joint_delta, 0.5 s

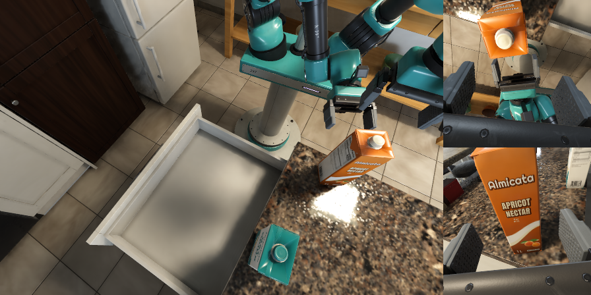R joints -42 44 128 -151 68 156, 512 213 1062, 94 32 -15, 32 -95 0, 94. L joints -20 20 86 -19 82 24, 584 221 1227, 0 0 -100, 0 -100 0, 94. Camera 931 27 1549, -39 -19 -90, -41 91 -1

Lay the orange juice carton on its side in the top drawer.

R531549433467479497500
